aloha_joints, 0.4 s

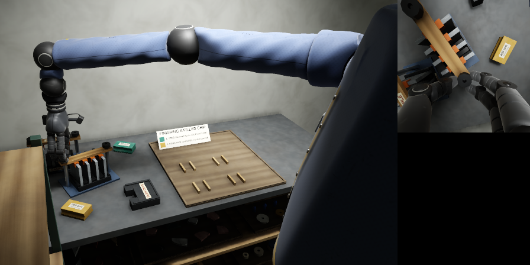R joints 86 10 -95 46 -82 0 5, 1001 -65 996, 1 1 -100, -53 85 0, 18, tips 0 -22 176, 15 21 178, -15 14 176. Torso joints 855. Camera 96 611 1654, 41 -78 -46, -87 -49 5
[1.493, 0.168, -1.656, 0.811, -1.428, 0.008, 0.088, 0.12, 0.000, -0.022, 0.176, 0.015, 0.021, 0.178, -0.015, 0.014, 0.176, 0.855]

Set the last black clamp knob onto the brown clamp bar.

[1.466, 0.178, -1.582, 0.812, -1.468, -0.059, 0.883, 0.02, 0.000, -0.007, 0.171, 0.015, 0.007, 0.174, -0.015, 0.007, 0.174, 0.855]
